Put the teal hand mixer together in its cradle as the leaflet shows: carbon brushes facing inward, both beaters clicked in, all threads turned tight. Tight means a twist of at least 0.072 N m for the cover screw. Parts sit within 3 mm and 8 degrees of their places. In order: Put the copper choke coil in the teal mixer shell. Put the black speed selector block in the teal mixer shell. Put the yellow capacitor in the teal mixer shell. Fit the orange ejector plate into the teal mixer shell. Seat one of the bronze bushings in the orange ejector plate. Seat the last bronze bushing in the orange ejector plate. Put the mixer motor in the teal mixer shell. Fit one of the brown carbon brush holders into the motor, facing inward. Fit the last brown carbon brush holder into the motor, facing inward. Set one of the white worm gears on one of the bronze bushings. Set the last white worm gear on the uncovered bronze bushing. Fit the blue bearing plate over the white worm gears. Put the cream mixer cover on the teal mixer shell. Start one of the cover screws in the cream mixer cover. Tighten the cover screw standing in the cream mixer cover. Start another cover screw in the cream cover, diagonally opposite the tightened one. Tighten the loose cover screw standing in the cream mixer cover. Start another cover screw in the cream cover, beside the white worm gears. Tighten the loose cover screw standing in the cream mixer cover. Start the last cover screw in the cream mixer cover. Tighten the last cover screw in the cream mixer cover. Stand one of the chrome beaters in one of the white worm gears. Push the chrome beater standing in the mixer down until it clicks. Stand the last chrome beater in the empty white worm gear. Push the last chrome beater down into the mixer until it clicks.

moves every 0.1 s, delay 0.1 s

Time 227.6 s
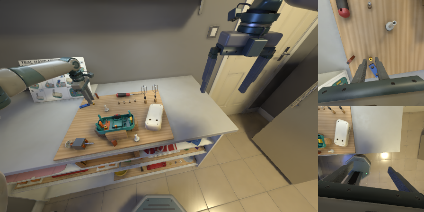C544 R557556327500600500600500499128e633507295 L380626394500600500516500401030e366547310

hold
L502504499
L503509500e505502504
L503513500
L502513500
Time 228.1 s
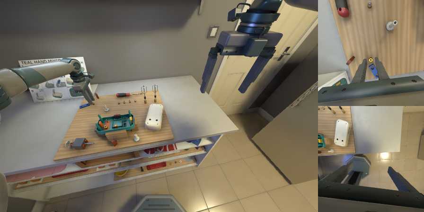C544 R557556327500600500600500499128e633507295 L380628394500600500516500401030e367547311

L501511499
L500508498
L500505499
hold
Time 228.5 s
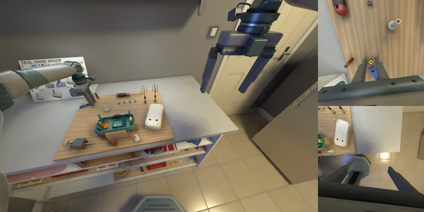C544 R557556327500600500600500499128e633507295 L380632394500600500516500401030e367549311

hold
L501499499501500500470
hold
hold
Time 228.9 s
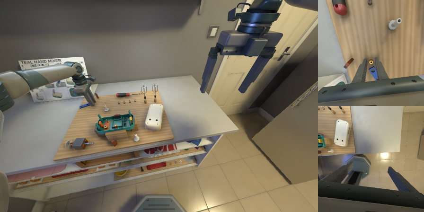C544 R557556327500600500600500499128e633507295 L380632394500600500516500401013e367549311

hold
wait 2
L501489498
L503479496
L511471487
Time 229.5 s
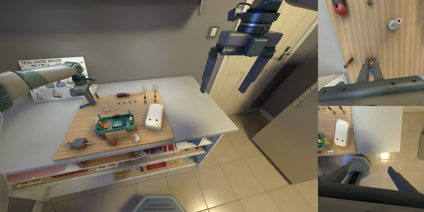C544 R557556327500600500600500499128e633507295 L380630394500600500516500401013e366548310

L521467477
L531466465
L538465458499500500500e485479481
L543466453e486480481
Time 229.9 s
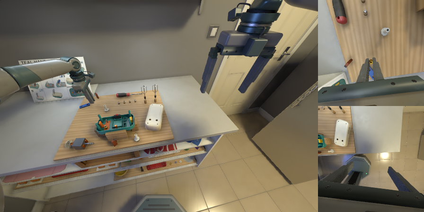C544 R557556327500600500600500499128e633507295 L387621387500600501516501401013e361542304

L545468450e488480482
L546470449
L547471448
L547473447
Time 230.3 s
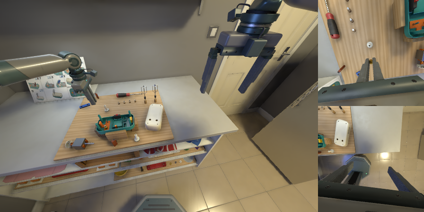C544 R557556327500600500600500499128e633507295 L403610370500600501516501401013e356536298

L548474447
L548475447
L548478447e502485498
L546482449
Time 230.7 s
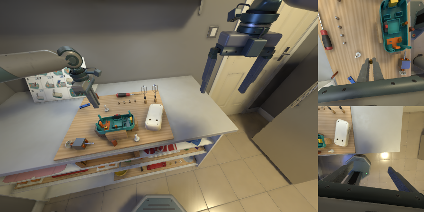C544 R557556327500600500600500499128e633507296 L418602354500600501516501401013e355532295

L542489453
L532503464
L521517476
L511524488
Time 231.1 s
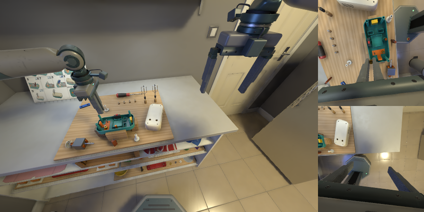C544 R556556327500600500600500499128e633507296 L428601342500600501516501401013e356530296

L505523494
L502515497
L501508498
hold
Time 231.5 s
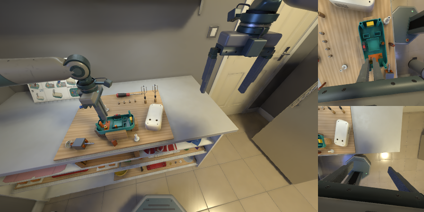C544 R556556327500600500600500499128e633507295 L430607340500600500516500401013e357533297

hold
hold
L500503499
L500506500
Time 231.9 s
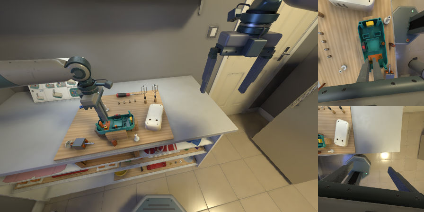C544 R556556327500600500600500499128e633507296 L430608340500600500516500401013e357533297

L500510500
L500511499
L500508499
Le502499502
